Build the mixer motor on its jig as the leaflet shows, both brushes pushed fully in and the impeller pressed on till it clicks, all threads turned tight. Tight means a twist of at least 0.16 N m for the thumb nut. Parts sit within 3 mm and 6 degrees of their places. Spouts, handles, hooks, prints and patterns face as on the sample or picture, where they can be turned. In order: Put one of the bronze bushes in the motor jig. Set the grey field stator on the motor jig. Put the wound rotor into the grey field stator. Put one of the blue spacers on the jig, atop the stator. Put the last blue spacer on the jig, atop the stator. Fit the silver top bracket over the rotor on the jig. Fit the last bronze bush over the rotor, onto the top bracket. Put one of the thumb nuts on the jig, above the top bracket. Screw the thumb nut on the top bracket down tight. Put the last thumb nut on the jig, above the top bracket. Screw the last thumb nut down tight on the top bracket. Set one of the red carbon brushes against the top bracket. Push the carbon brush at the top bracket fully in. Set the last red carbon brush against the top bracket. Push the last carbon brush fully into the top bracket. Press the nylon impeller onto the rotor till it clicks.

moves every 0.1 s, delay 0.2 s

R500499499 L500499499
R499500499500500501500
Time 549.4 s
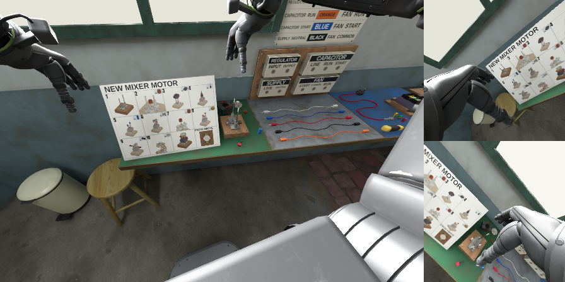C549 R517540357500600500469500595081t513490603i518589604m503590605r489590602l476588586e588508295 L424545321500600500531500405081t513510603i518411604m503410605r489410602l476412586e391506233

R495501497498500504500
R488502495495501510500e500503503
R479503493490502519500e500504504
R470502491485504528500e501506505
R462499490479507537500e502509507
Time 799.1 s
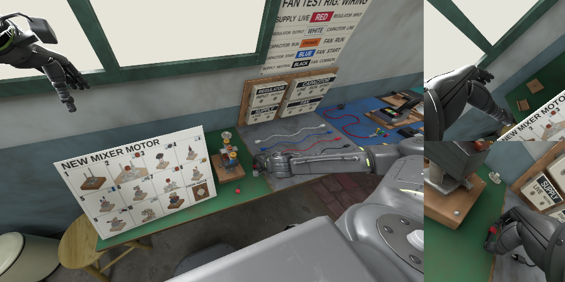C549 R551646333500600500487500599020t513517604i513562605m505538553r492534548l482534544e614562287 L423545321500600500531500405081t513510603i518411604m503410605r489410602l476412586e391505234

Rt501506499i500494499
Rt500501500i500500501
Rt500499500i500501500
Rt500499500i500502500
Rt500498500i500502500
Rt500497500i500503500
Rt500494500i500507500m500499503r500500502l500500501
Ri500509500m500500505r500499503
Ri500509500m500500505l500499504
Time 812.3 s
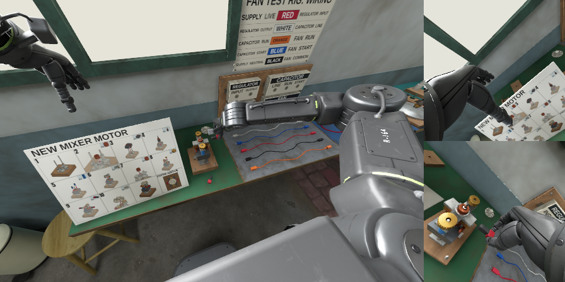C549 R506612352500600500470500595005t513528604i513551605m505538553r492536547l481535543e586552316 L424545321500600500531500405081t513510603i518411604m503410605r489410602l476412586e392505233

R500511499
hold
hold
hold
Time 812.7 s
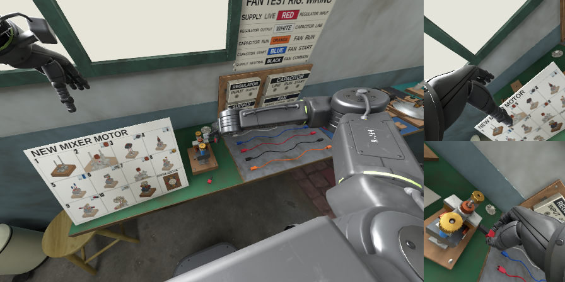C549 R505617352500600500473500596005t513528604i513551605m505538553r492536547l481535543e584554316 L424545321500600500531500405081t513510603i518411604m503410605r489410602l476412586e391505233

hold
R499500498
R498500497
R497500497500499500500
R496500497
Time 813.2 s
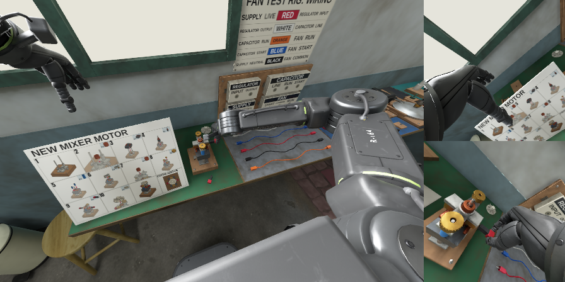C549 R505618351500600500473500596005t513528604i513551605m505538553r492536547l481535543e584555317 L424545321500600500531500405081t513510603i518411604m503410605r489410602l476412586e391505233

R495500497
R496500498
R497500498
hold
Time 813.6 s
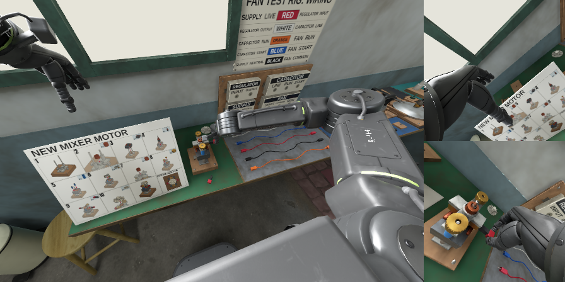C549 R503618351500600500472500596005t513528604i513551605m505538553r492536547l481535543e583555317 L424545321500600500531500405081t513510603i518411604m503410605r489410602l476412586e391505233

hold
R500499499
hold
hold
R498499498t502516494i502485494
